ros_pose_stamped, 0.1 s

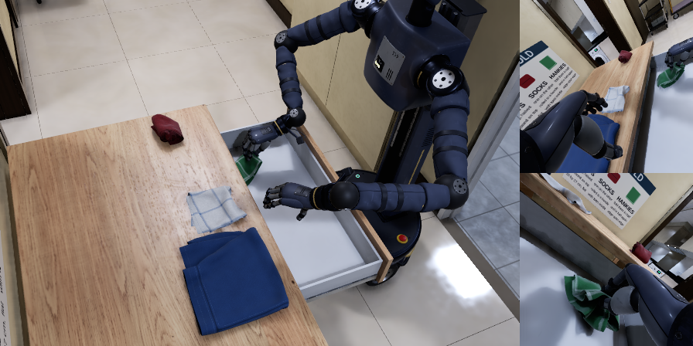R 546 -91 714, 43 0 -90, 90 0 43, 0, tips 15 37 126, 22 51 126, 5 51 126, -13 48 122, -27 49 109. L 614 318 933, 17 -20 -97, -62 74 -26, 80, tips 15 1 124, 21 -94 125, 4 -94 126, -12 -95 121, -27 -94 107. Base. Camera 1085 1075 2046, -30 -60 -74, -92 38 6
right_pose: {position: {x: 0.5462, y: -0.0909, z: 0.7138}, orientation: {x: 0.689, y: 0.690, z: 0.158, w: 0.157}}
right_gripper: {position: 0.0000}
right_thumb: {thumb_x: 0.0153, thumb_y: 0.0369, thumb_z: 0.1258}
right_index: {index_x: 0.0218, index_y: 0.0510, index_z: 0.1259}
right_middle: {middle_x: 0.0045, middle_y: 0.0513, middle_z: 0.1263}
right_ring: {ring_x: -0.0125, ring_y: 0.0483, ring_z: 0.1223}
right_little: {little_x: -0.0272, little_y: 0.0491, little_z: 0.1094}
left_pose: {position: {x: 0.6137, y: 0.3180, z: 0.9329}, orientation: {x: -0.338, y: 0.932, z: -0.124, w: 0.045}}
left_gripper: {position: 0.0798}
left_thumb: {thumb_x: 0.0150, thumb_y: 0.0006, thumb_z: 0.1241}
left_index: {index_x: 0.0215, index_y: -0.0941, index_z: 0.1251}
left_middle: {middle_x: 0.0039, middle_y: -0.0943, middle_z: 0.1255}
left_ring: {ring_x: -0.0122, ring_y: -0.0948, ring_z: 0.1213}
left_little: {little_x: -0.0273, little_y: -0.0941, little_z: 0.1074}
base: {forward: 0.0000, left: 0.0000, turn_left: 0.000}

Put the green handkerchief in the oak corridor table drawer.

right_pose: {position: {x: 0.5368, y: -0.0983, z: 0.7037}, orientation: {x: 0.688, y: 0.689, z: 0.161, w: 0.159}}
right_thumb: {thumb_x: 0.0196, thumb_y: 0.0748, thumb_z: 0.1078}
right_index: {index_x: 0.0185, index_y: 0.0295, index_z: 0.1157}
right_middle: {middle_x: 0.0048, middle_y: 0.0411, middle_z: 0.1209}
right_ring: {ring_x: -0.0123, ring_y: 0.0472, ring_z: 0.1218}
right_little: {little_x: -0.0279, little_y: 0.0495, little_z: 0.1093}
left_gripper: {position: 0.0797}
left_thumb: {thumb_x: 0.0151, thumb_y: 0.0005, thumb_z: 0.1242}
left_middle: {middle_x: 0.0040, middle_y: -0.0940, middle_z: 0.1251}
left_ring: {ring_x: -0.0121, ring_y: -0.0940, ring_z: 0.1216}
left_little: {little_x: -0.0276, little_y: -0.0957, little_z: 0.1071}
base: {forward: 0.0001, left: 0.0000, turn_left: 0.000}
